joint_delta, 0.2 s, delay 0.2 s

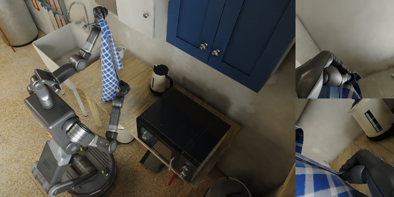R joints 22 10 -27 106 20 -38 88, 549 20 986, 33 93 -14, 93 -35 -9, 0, tips 15 41 125, 22 53 126, 2 52 126, -13 47 122, -28 49 110. L joints 93 -1 4 41 137 -69 -48, 518 79 1544, -33 -91 26, -9 -25 -97, 0, tips 17 -39 125, 22 -52 126, 8 -49 125, -13 -47 122, -27 -49 109. Torso joints 300. Camera -132 -910 2261, 44 42 -80, 68 -73 0

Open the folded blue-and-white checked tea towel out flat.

R477447552486534477407500t505540478i497476489m502488494r500500500l501501500 L519463626446374449508500t503461478i497524488m497511494r500499500 T542
